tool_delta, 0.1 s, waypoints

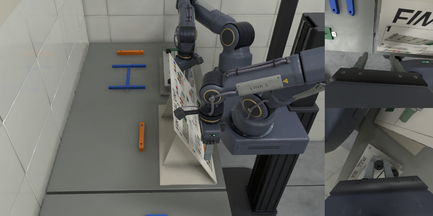R 100 825 1150, 0 100 0, -76 0 -65, 25. L 134 716 653, 0 100 0, -3 0 100, 65. Base. Camera 1759, 0 65 76, 100 0 0

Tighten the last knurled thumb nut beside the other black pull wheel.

R500500500500500529475 L500499500 B500501500
